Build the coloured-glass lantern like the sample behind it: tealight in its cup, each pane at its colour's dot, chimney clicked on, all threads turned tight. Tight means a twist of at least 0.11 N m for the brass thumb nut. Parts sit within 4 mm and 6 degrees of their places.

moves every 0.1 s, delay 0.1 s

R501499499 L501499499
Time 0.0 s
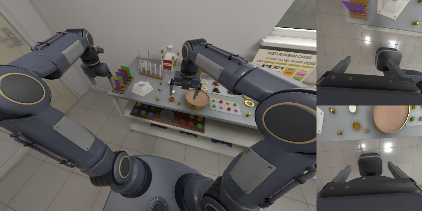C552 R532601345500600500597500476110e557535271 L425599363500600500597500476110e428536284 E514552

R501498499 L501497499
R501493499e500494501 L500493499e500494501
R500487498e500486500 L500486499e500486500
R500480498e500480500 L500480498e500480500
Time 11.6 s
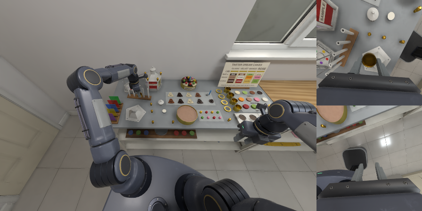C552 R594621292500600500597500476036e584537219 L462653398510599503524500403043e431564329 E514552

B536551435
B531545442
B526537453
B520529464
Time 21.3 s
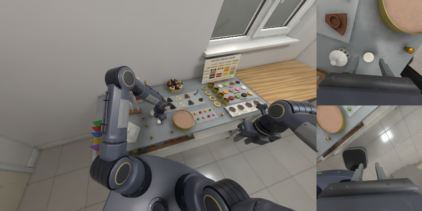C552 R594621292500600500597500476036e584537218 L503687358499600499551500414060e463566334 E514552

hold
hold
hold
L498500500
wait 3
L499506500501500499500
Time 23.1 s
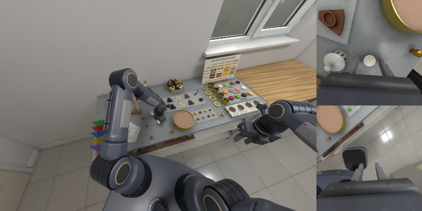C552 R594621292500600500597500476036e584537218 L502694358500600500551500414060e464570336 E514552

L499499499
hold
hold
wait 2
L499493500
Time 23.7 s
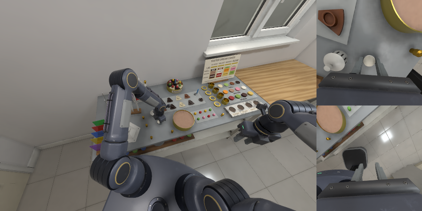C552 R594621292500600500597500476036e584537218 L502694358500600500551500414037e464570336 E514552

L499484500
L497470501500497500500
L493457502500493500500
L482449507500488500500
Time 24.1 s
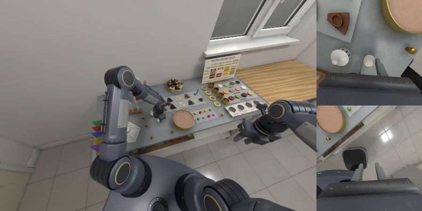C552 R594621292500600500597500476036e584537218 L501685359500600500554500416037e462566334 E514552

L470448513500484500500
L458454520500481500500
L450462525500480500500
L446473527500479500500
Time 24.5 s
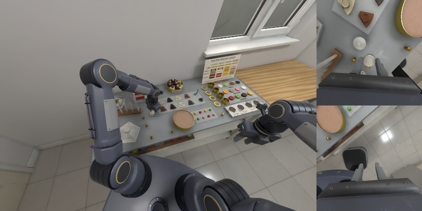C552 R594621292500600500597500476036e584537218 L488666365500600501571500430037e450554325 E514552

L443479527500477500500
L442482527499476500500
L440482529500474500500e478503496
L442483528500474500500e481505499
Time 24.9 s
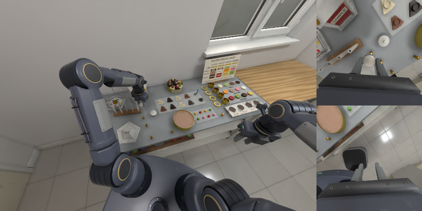C552 R594621292500600500597500476036e584537218 L465657377501600500590499457037e440551320 E514552

L443483527500474500500
L442483528500474501500
L441483529500475501500
L443483529500476500500
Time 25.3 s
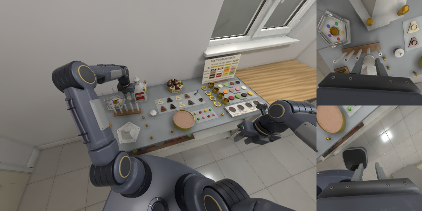C552 R594621292500600500597500476036e584537218 L442650389500600500600500493037e433554320 E514552

L442483528501476500500
L442484528501477500500
L440487528500478501500
L443499528500481501500
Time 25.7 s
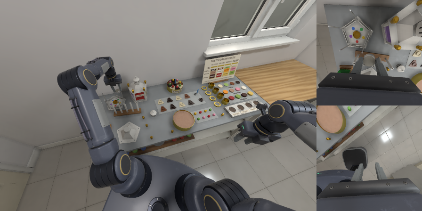C552 R594621292500600500597500476036e584537218 L418643401501600500597499526037e428561325 E514552

L449513525501483501500
L464534518501486500500
L477551510501489500500
L491559504
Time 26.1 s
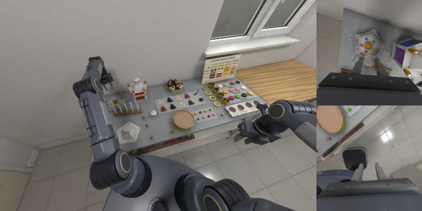C552 R594621292500600500597500476036e584537218 L401649410500600500589500546037e424580335 E514552

L497557501501498501500
L501545500
L500532499
L500519499
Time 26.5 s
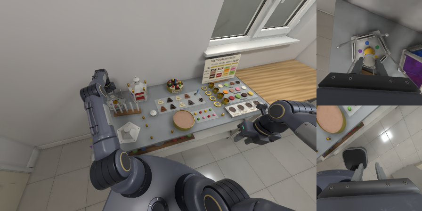C552 R594620292500600500597500476036e584537218 L399674411500600500587500550037e422592339 E514552

L501512499500500500500
L501505500
hold
hold
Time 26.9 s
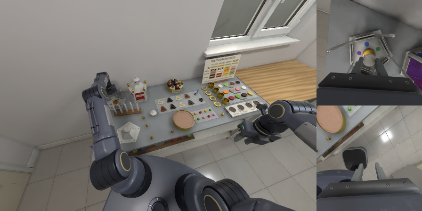C552 R594621292500600500597500476036e584537218 L399679411500600500587500550037e422596340 E514552

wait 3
L501498499
hold
L501498499
hold
hold
L501499498
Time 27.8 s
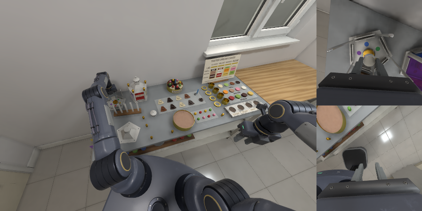C552 R594621292500600500597500476036e584537218 L399678411500600500587500550037e422595340 E514552

hold
hold
hold
L500504499
L500510498500500499500
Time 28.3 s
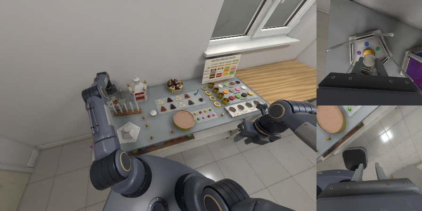C552 R594621292500600500597500476036e584537218 L399678411500600500587500550037e422595340 E514552

L500516498
L499517498501500499500
L499516499
L500513498
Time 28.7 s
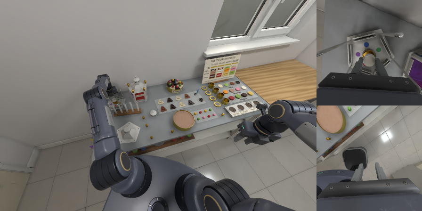C552 R594621292500600500597500476036e584537218 L399684411501600500587499550037e422599340 E514552

L501509499
L501507499
hold
L500500499
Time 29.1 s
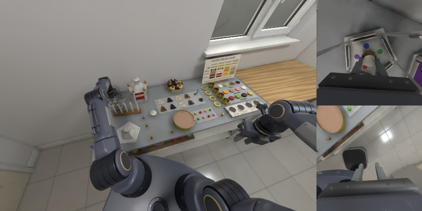C552 R594621292500600500597500476036e584537218 L399689410501600501587498550037e421602341 E514552

hold
hold
L500499499500500500509
hold
hold
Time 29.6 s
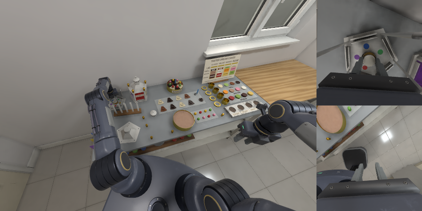C552 R594621292500600500597500476036e584537218 L399689410501600501587498550037e421602341 E514552

hold
hold
hold
L501498499
L501492499
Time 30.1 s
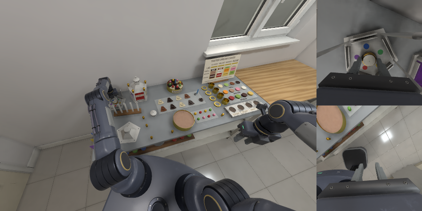C552 R594621292500600500597500476036e584537218 L399689410501600501587498550046e421602341 E514552

L500484499
L500469499
L500456499
L500443499
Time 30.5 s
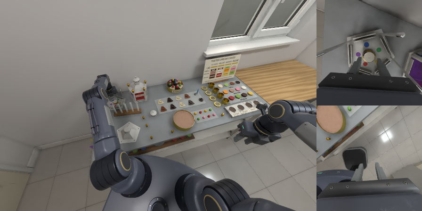C552 R594620292500600500597500476036e584537218 L399681411501600501587498550046e421598340 E514552

L501439498501501500486
L502441495504509502500
L503452489507517504500
L505468480510523505500e493443463
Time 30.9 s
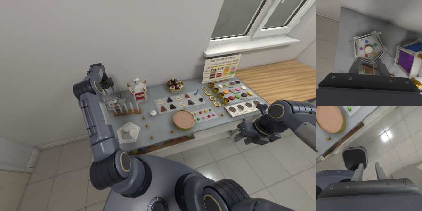C552 R594621292500600500597500476036e584537218 L399658409500600504590498543046e422582335 E514552

L508480473512525504500
L510488466514528503500
L513493462516531502500
L515498459516533500500
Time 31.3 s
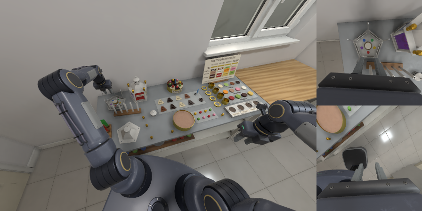C552 R594621292500600500597500476036e584537218 L402650398499597523600499507032e418560319 E514552

L516503458516534498500
L515510463515532496500
L511516474513527496500
L507518486508518496500
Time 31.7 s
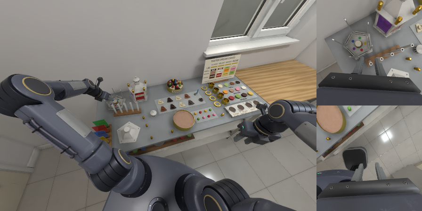C552 R594621292500600500597500476036e584537219 L408652383517590541593500462032e409551299 E514552

L503515494504509498500
L502509498
L501503499
hold
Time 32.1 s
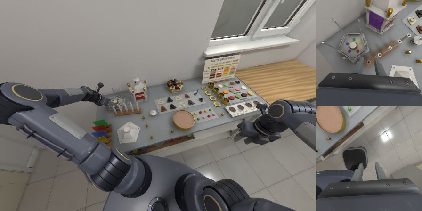C552 R594620292500600500597500476036e584537218 L409657381524587544587501451032e402556296 E514552

hold
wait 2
L500505499
L500513499500501499500
L500521499
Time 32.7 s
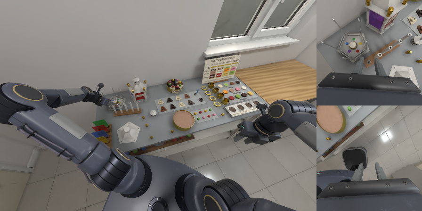C552 R594621292500600500597500476036e584537218 L409659381524587544587500451032e402556296 E514552

L500525499500500500478
L500522499
L501514499
L500507499
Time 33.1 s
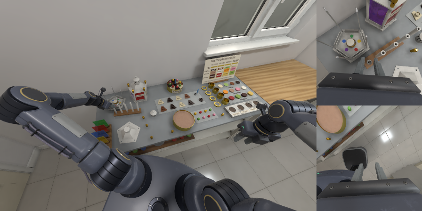C552 R594620292500600500597500476036e584537218 L409668381524587543587500451027e399562300 E514552

hold
hold
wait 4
L500495499
L500485499
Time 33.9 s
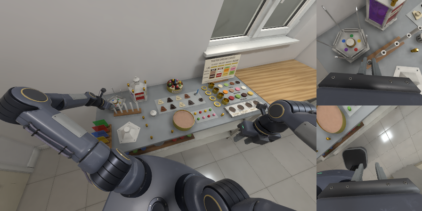C552 R594621292500600500597500476036e584537219 L409669381525586544587500451013e398563300 E514552

L500467499
L500452500500499500500
L499439505500496500500
L497434512500493500500
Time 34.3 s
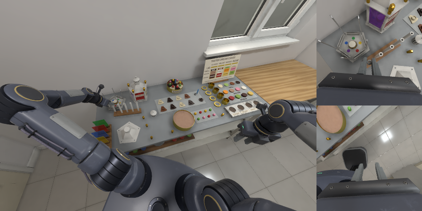C552 R594620292500600500597500476036e584537218 L409658381524587544587500452013e402556296 E514552

L493437523500490500500
L489442535500489500500
L486455549500488500500
L484469558501487500500
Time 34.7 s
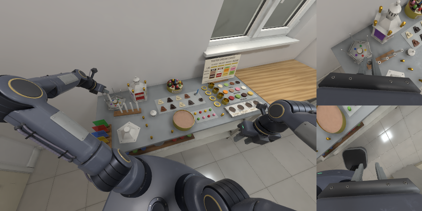C552 R594621292500600500597500476036e584537219 L406632391519587546593500463013e410548294 E514552

L482482565501487500500
L481490566501488500500
L482502560501490500500
L484512555501491501500
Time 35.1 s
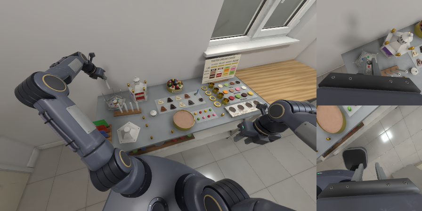C552 R594621292500600500597500476036e584537218 L399623415511587548598499479013e412559312 E514552

L489521536501493501500
L494525519501495501500
L497520505
L499513500
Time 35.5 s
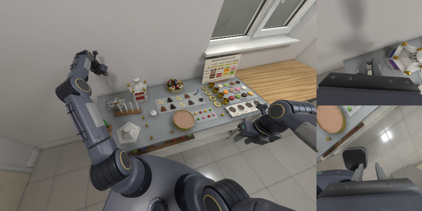C552 R594621292500600500597500476036e584537218 L395631432506587549599500489013e415575328 E514552

L500507499
hold
hold
hold
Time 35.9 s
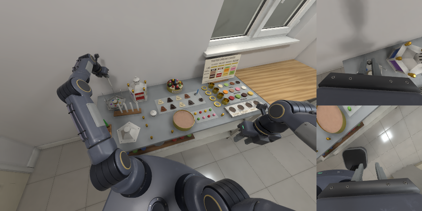C552 R594620292500600500597500476036e584537218 L395635432505587550599500490013e414576328 E514552

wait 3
L500503499
L500509499
L500515499
L501520499
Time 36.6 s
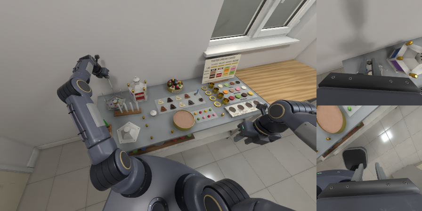C552 R594620292500600500597500476036e584537218 L395638432505587550599500490013e414577328 E514552

L501530498
L501542498
L500548499
L500549499
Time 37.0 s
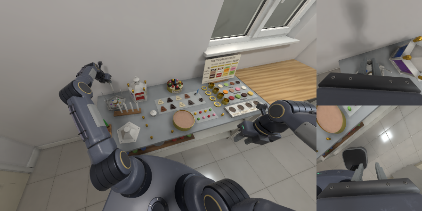C552 R594620292500600500597500476036e584537218 L395652432505587550599500490013e413581329 E514552

L501538499
L501526499500500500500
L500515499
L501512499
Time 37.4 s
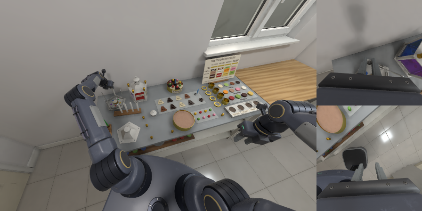C552 R594620292500600500597500476036e584537218 L395667432505587549599500489013e411588332 E514552

L501506499
hold
hold
L501499499500500500519
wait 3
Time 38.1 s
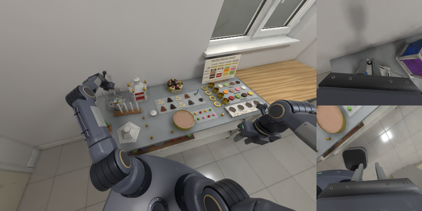C552 R594620292500600500597500476036e584537218 L395669432505587550599500490013e411590332 E514552

hold
hold
L500497499
L499491499
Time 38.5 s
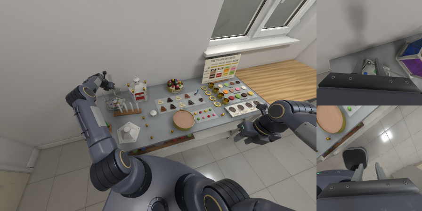C552 R594621292500600500597500476036e584537218 L395669432505587549599500490032e411590332 E514552

L500483499
L500469499
L502459495
L509458482498501500500e498465482
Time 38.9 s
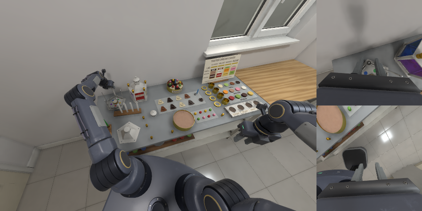C552 R594620292500600500597500476036e584537218 L395663432505587549599500489032e412587331 E514552

L518468465496503500500e497456473
L526480450495504500500
L531489439494505501500
L534496435493506501500
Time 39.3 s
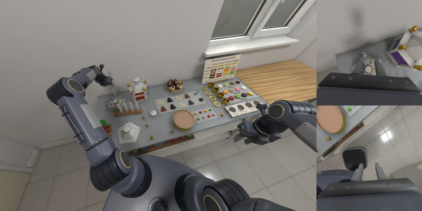C552 R594621292500600500597500476036e584537218 L401650421506589546599500486032e411570322 E514552

L533498436493506501500
L532503437494506501500
L529507443495505500500
L522514458496503500500
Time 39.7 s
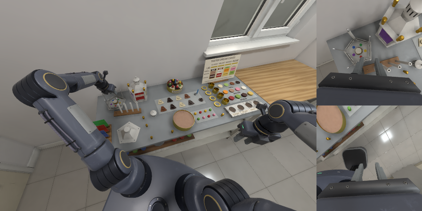C552 R594621292500600500597500476036e584537218 L414649395508592538598501479032e414553307 E514552

L513519475497502500500
L506519489498501500500
L501514496
L500507498
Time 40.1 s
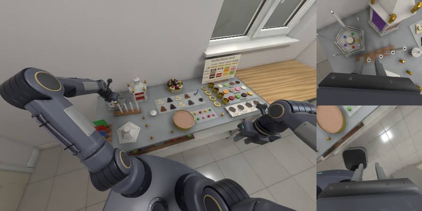C552 R594621292500600500597500476036e584537218 L420656383509594534597500476032e416550304 E514552

hold
hold
hold
hold
L500505500
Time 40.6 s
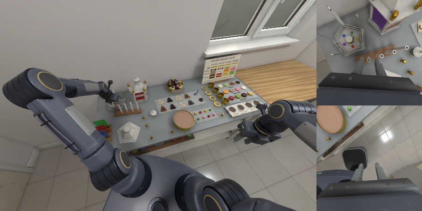C552 R594621292500600500597500476036e584537218 L420658383509594533597500476032e415551304 E514552

L500512500
L500521499
L500524499500501500478
L500521499
